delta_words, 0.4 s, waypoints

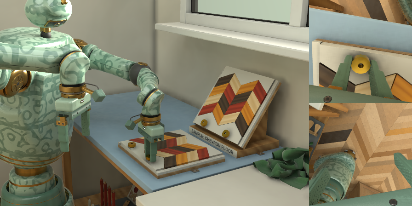R -211 413 1042, 0 100 0, -29 0 -96, 110. L -13 583 1312, 0 100 1, -43 -1 90, 29. Base. Camera 628, 0 29 96, 100 0 0

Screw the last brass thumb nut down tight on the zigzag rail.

L down 1 near 1 cw 51 close 10 B500500500
